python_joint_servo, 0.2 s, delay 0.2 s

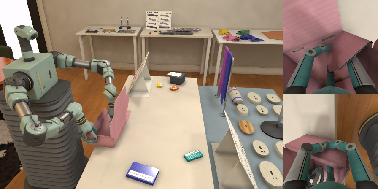R joints 70 48 -94 128 -162 95 89, 444 -195 38, 37 3 -93, -78 55 -30, 13, tips 0 -11 142, 6 -1 139, -24 12 143. L joints 80 13 -102 83 -129 85 55, 536 13 16, 12 -3 -99, 99 9 12, 0, tips 0 5 146, 11 -2 145, -5 -4 145. Torso joints 348. Base. Camera 897 -1203 942, -13 86 -48, 99 14 -2
right.servo_j([1.221, 0.843, -1.635, 2.236, -2.835, 1.661, 1.551])
right.gripper.move(0.013)
right.move_thumb(0.000, -0.011, 0.142)
right.move_index(0.006, -0.001, 0.139)
right.move_middle(-0.024, 0.012, 0.143)
left.servo_j([1.403, 0.220, -1.776, 1.447, -2.248, 1.475, 0.958])
left.gripper.move(0.000)
left.move_thumb(0.000, 0.005, 0.146)
left.move_index(0.011, -0.002, 0.145)
left.move_middle(-0.005, -0.004, 0.145)
torso.move(0.348)
base.move(0.000, 0.000, 0.000)

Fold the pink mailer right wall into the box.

right.servo_j([1.182, 0.898, -1.587, 2.231, -2.776, 1.542, 1.528])
right.gripper.move(0.000)
right.move_thumb(0.000, 0.000, 0.136)
right.move_index(-0.005, -0.004, 0.132)
right.move_middle(0.001, 0.000, 0.131)
left.servo_j([1.367, 0.215, -1.784, 1.417, -2.246, 1.452, 0.947])
left.move_thumb(0.000, -0.006, 0.140)
left.move_index(-0.003, 0.002, 0.139)
left.move_middle(0.006, 0.003, 0.138)
